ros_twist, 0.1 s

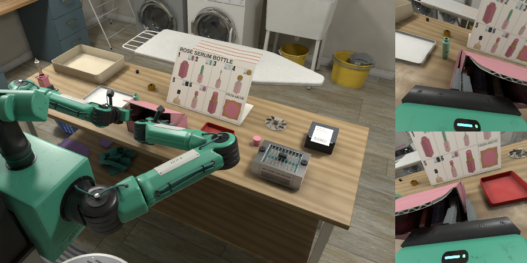R 655 -105 110, 88 -1 -47, -4 -100 -6, 22. L 656 100 109, 88 1 -47, 5 -100 8, 2. Base. Camera -312 -745 1045, 68 35 -65, 46 -89 -1

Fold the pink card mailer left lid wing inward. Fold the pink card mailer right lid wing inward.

right_twist: {linear: {x: 0.000, y: 0.000, z: 0.000}, angular: {x: 0.00, y: 0.00, z: 0.00}}
right_gripper: {position: 0.022}
left_twist: {linear: {x: 0.000, y: 0.000, z: 0.000}, angular: {x: 0.00, y: 0.00, z: 0.00}}
left_gripper: {position: 0.000}
cmd_vel: {linear: {x: 0.000, y: 0.000}, angular: {z: 0.00}}
